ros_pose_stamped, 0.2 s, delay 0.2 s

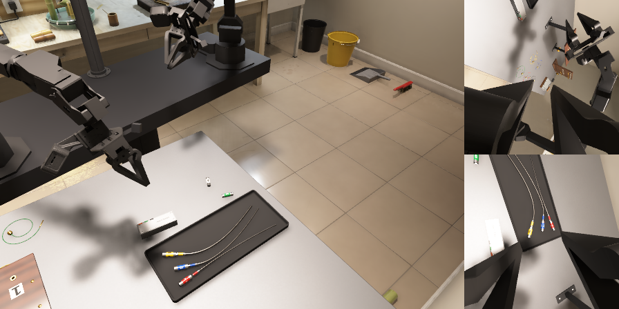R 574 -269 207, 51 19 -84, 86 -17 49, 40. L 361 -34 295, 29 -83 -47, 25 -41 88, 19. Camera 1002 -445 659, -53 52 -67, 70 72 1
right_pose: {position: {x: 0.5737, y: -0.2687, z: 0.2067}, orientation: {x: 0.715, y: 0.637, z: 0.268, w: 0.103}}
right_gripper: {position: 0.0402}
left_pose: {position: {x: 0.3611, y: -0.0343, z: 0.2947}, orientation: {x: 0.837, y: 0.186, z: 0.059, w: 0.510}}
left_gripper: {position: 0.0186}

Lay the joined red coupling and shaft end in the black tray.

right_pose: {position: {x: 0.5710, y: -0.2690, z: 0.2063}, orientation: {x: 0.716, y: 0.637, z: 0.266, w: 0.102}}
